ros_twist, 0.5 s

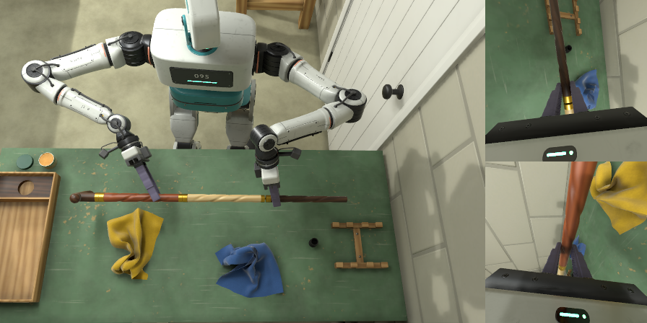R 530 -111 191, 80 52 -30, -34 -3 -94, 26. L 509 269 188, 41 25 -88, 90 6 43, 21. Base. Camera 878 144 1413, -37 1 -93, -7 100 3

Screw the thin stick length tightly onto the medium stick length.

right_twist: {linear: {x: 0.000, y: 0.000, z: -0.001}, angular: {x: 0.00, y: 0.00, z: 0.00}}
right_gripper: {position: 0.000}
left_twist: {linear: {x: -0.001, y: 0.005, z: 0.000}, angular: {x: 0.02, y: -0.45, z: -0.01}}
left_gripper: {position: 0.000}
cmd_vel: {linear: {x: 0.000, y: 0.000}, angular: {z: 0.000}}
